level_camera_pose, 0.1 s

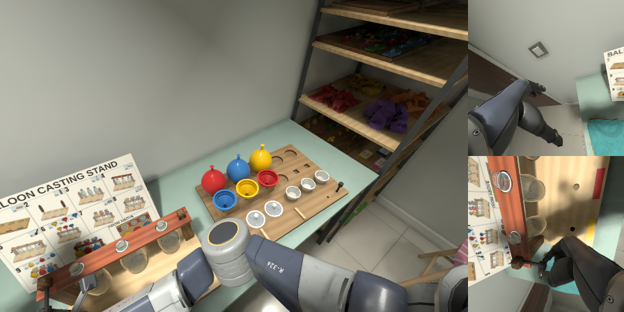R -419 580 81, -94 24 24, 29 94 17, 5, tips 15 32 124, 15 60 126, 6 44 66, -10 42 59, -22 40 54. L -691 303 -44, 1 100 0, 87 0 -49, 96, tips 15 12 123, 21 -106 124, 4 -106 125, -13 -107 122, -28 -104 102. Base. Camera 1547, 0 70 71, 100 0 0
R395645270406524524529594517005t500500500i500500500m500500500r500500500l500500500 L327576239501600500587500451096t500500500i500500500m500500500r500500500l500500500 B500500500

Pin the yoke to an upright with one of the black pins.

R394645272406524524529594517000t501505499i501495499
